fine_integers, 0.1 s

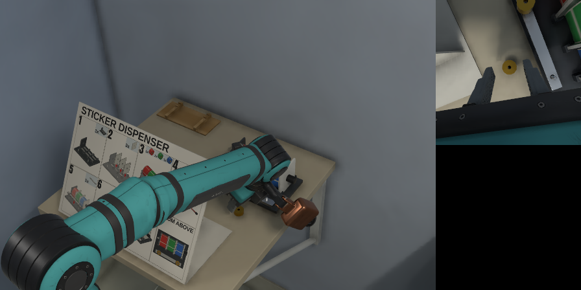R 544 -77 869, 17 37 -91, 91 -42 0, 46. Base. Camera -402 -466 1946, 69 32 -65, 38 -92 -5
54433,-7679,86898,-24171,-15433,-5189,4640,0,0,0

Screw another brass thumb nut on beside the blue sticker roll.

54458,-7629,84688,-24173,-15432,-5178,4639,9,4,0
